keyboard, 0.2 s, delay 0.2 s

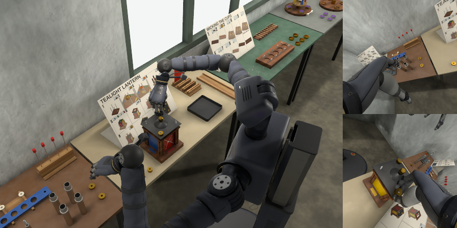R -52 1097 1139, 0 100 0, -31 0 -95, 17, tips 15 30 125, 24 61 126, 6 63 125, -10 43 56, -22 42 51. L -204 939 640, 0 100 0, 90 0 -44, 96, tips 15 12 123, 21 -106 124, 4 -106 125, -13 -107 122, -28 -104 102. Base. Camera 1287, 0 70 71, 100 0 0

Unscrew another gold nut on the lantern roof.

R> w1 e19 z10 thumb 0 -3 0 index 1 4 0 middle 0 3 0
